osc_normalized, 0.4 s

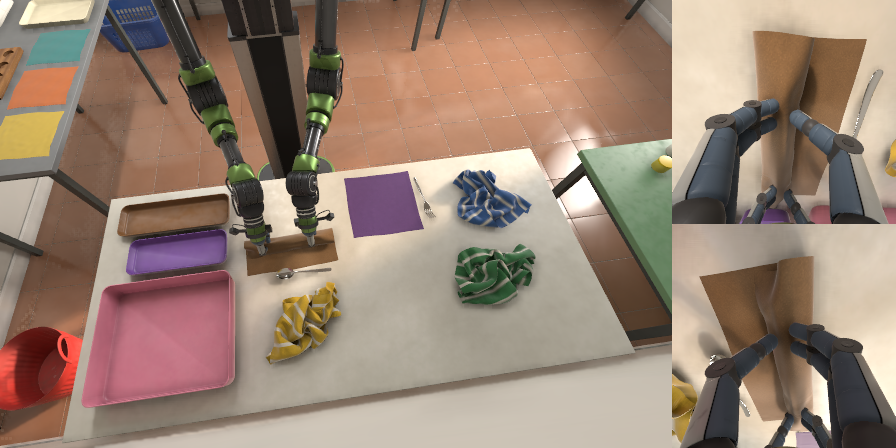R 592 -86 46, 0 0 -100, -100 1 0, 12, tips 0 -15 146, 12 14 147, -12 14 147. L 584 76 46, 1 1 -100, 100 0 1, 12, tips 0 15 145, 12 -14 146, -12 -15 146. Base. Camera 1044 117 1057, -44 5 -90, 13 99 -1

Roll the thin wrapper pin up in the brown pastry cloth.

[0.053, 0.003, 0.003, 0.000, 0.000, 0.000, 0.81, 0.000, 0.000, 0.000, 0.000, 0.000, 0.000, 0.000, 0.000, -0.008, 0.051, 0.005, 0.001, 0.000, 0.000, 0.000, 0.80, 0.000, 0.000, 0.000, 0.000, 0.000, 0.000, 0.000, 0.000, 0.000, 0.000, 0.000, 0.000]
